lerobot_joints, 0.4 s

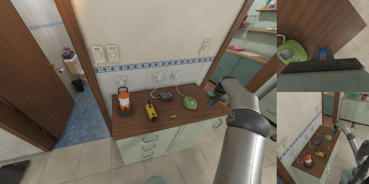R joints -6 57 8 44 -6 75 1, 746 114 896, 7 2 -100, 19 -98 0, 20. Torso joints 418. Base. Camera -5 207 1439, 57 51 -64, 67 -75 0
{"j1.pos": -6.3, "j2.pos": 56.7, "j3.pos": 7.5, "j4.pos": 43.8, "j5.pos": -6.4, "j6.pos": 75.4, "j7.pos": 0.8, "grip.pos": 18, "t1.pos": 418.2, "forward.pos": 0.0, "left.pos": 0.0, "turn_left.pos": 0.0}

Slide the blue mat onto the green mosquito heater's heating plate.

{"j1.pos": -9.7, "j2.pos": 52.5, "j3.pos": 3.6, "j4.pos": 47.5, "j5.pos": -5.4, "j6.pos": 72.5, "j7.pos": 18.3, "grip.pos": 16, "t1.pos": 418.3, "forward.pos": -0.1, "left.pos": 0.0, "turn_left.pos": 0.0}
